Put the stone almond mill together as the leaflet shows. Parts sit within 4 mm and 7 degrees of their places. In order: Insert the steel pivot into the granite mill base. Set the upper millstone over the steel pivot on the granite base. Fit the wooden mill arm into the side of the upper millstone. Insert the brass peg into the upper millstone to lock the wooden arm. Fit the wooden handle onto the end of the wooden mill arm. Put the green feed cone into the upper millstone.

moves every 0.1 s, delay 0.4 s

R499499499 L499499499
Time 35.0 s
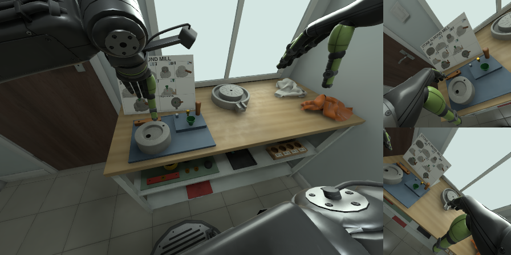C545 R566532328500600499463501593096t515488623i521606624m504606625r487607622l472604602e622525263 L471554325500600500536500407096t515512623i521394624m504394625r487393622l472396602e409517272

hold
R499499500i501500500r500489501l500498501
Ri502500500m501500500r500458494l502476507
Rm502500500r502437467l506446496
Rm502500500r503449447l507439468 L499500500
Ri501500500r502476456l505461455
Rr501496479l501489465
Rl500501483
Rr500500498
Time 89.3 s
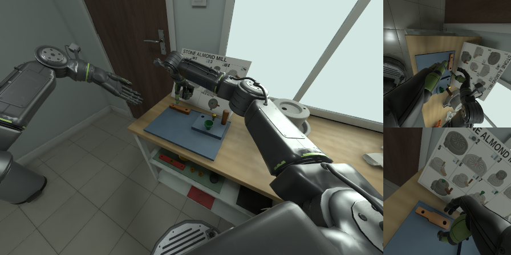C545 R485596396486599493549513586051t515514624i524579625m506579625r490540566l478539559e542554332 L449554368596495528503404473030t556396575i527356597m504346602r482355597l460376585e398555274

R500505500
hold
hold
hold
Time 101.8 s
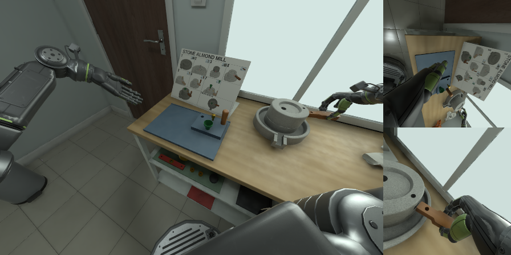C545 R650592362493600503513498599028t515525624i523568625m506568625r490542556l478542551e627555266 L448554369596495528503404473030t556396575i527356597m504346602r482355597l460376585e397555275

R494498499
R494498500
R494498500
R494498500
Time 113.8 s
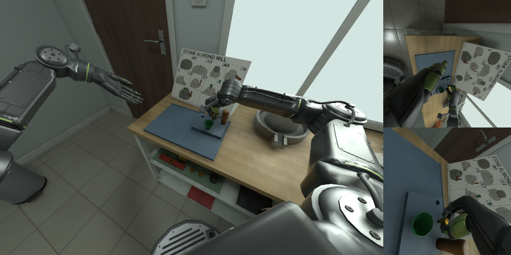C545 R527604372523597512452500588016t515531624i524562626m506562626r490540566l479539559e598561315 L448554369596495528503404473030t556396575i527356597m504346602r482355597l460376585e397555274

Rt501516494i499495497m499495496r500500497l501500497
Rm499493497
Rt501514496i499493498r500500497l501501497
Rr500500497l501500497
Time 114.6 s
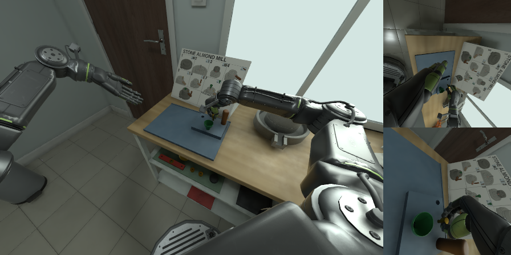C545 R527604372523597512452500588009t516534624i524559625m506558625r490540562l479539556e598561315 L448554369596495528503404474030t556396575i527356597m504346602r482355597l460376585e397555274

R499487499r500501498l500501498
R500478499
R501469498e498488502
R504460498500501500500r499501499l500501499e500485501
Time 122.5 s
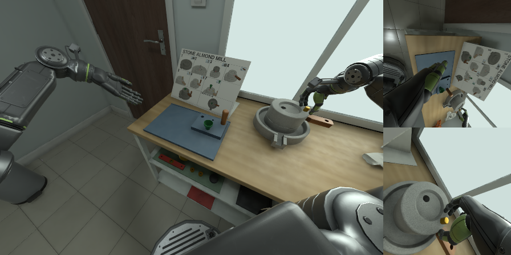C545 R623583361519598499507500600044t515517624i524577625m506576625r490540562l479539558e628554265 L448555369596495528503404473030t556396575i527356597m504346602r482355597l460376585e397555275

R476481500500493499500
R461490502500488499500
R451497502500485499500
R447500502500484499500
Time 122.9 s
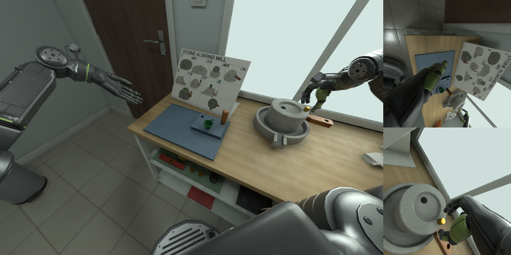C545 R623578361519598499507500600044t515517624i524577625m506576625r490540565l479539560e627553267 L448555369596495528503404473030t556396575i527356597m504346602r482355597l460376585e397555275

R445501503500484499500
R445502503501484499500
R446503502501484499500
R447503502501484499500
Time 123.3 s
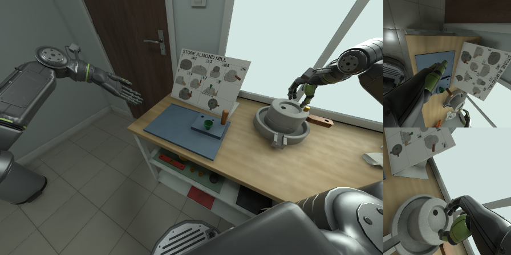C545 R605575362521598502488500599044t515517624i524577625m506576625r490540566l479539560e627553271 L448555369596495528503404473030t556396575i527356597m504346602r482355597l460376585e397555275

R446503502500483499500
R446504502500484499500
R447505502501484499500
R451505502501485499500
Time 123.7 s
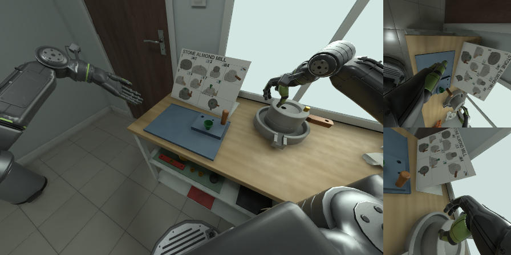C545 R585576363521597508468500595044t515517624i524577625m506576625r490540566l479539560e624552279 L448555369596495528503404474030t556396575i527356597m504346602r482355597l460376585e397555275

R456505502501486500500
R461505501501488500500e487498520 Le500500500
R468505501501490500500e488497516
R475506501501492500500
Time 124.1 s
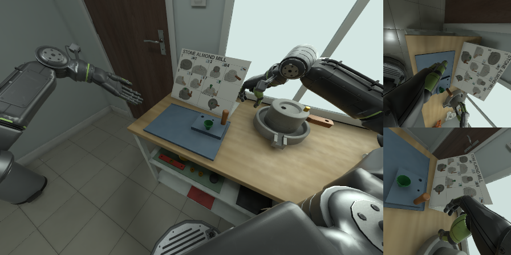C545 R559579365520597514443500582044t515517624i524577625m506576625r490540566l479539560e619552290 L448555369596495528503404474030t556396575i527356597m504346602r482355597l460376585e397555274

R482508500500495500500
R489506499500497500500
R495503499
hold
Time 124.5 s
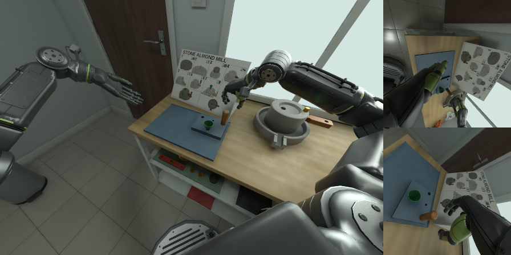C545 R543582366518597518430500571044t515517624i524577625m506576625r490540566l479539560e614552300 L448555369596495528503404473030t556396575i527356597m504346602r482355597l460376585e397555274

hold
hold
hold
hold
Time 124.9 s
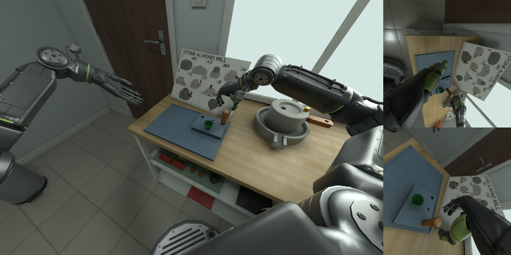C545 R539585366518597519427500568044t515517624i524577625m506576625r490540566l479539560e612553302 L448555369596495528503404474030t556396575i527356597m504346602r482355597l460376585e397555274

hold
R500506499t500503500i500498500m500498500
R500513499t501514498i499493499m500493498r500500498l500500498
R500517498t500505500i500497500m500497500r499500500l500500499
R499518498t501515497i499492498m500492498r500500498l500500498
R499515499t499494501i500501500m500502501r500500501l500500501
R499511499
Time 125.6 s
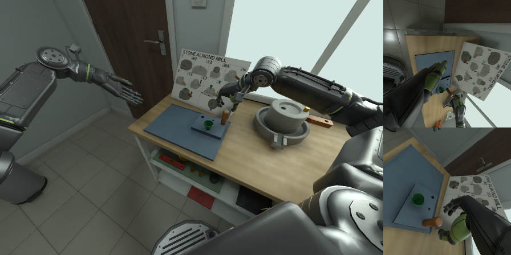C545 R539587366517597519427500569042t515519624i524575625m506575625r490540566l479539560e612553302 L448555369596495528503404473030t556396575i527356597m504346602r482355597l460376585e397555274

R500506499t499490502i501504501
Rt500496501
hold
R499498499
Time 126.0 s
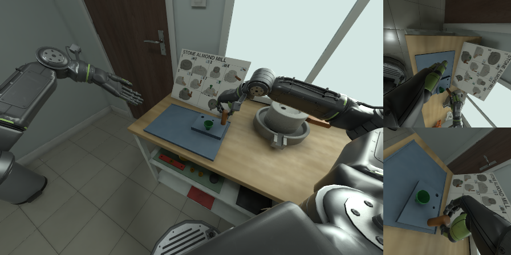C545 R539594366517597519427500569029t515527623i523570624m506571624r490540565l478539559e612555301 L448555369596495528503404473030t556396575i527356597m504346602r482355597l460376585e397555274

Rt500506500i500496500m500495500
hold
Rt500506500i500496500
Rt500505500i500496500m500495500
Rt500504500i500496500m500495500
Rt501500500i500496500m501500500
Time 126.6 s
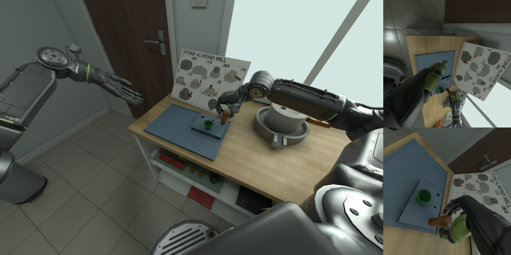C545 R539596366517597519427500569037t515521624i524572625m506573625r490540566l478539559e613555301 L448555369596495528503404473030t556396575i527356597m504346602r482355597l460376585e397555274

Ri500496501m500501500
Rt500504499i499500500m500498499
Rt500510498i499498499m500495499r500500499l501500499
Rt500511498m500494499r500500497l501500497
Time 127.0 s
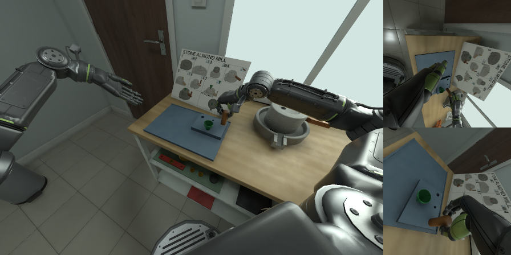C545 R539596366517597519427500569026t515527625i524567625m506567626r490540566l478539559e613555301 L448555369596495528503404473030t556396575i527356597m504346602r482355597l460376585e397555274

Rt501511498i500496499
Ri500495499m500494498r500500497
Rt501510497r500500497l500500498
Rm500493497l500500498
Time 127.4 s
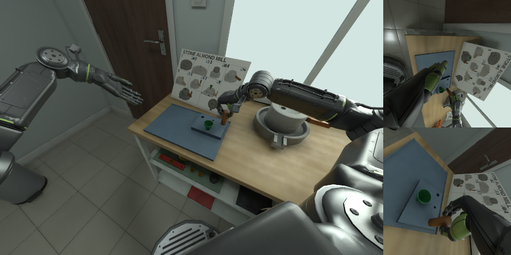C545 R539596366517597519427500569025t515527624i523566626m506567625r490540566l479539559e613555301 L448555369596495528503404473030t556396575i527356597m504346602r482355597l460376585e397555274

Rt500511497r500500497l500501498
R500498499r500500497l501501498
R500492499t500512497l500501498
R500483499r500501498l500501498
R501475498l500501498
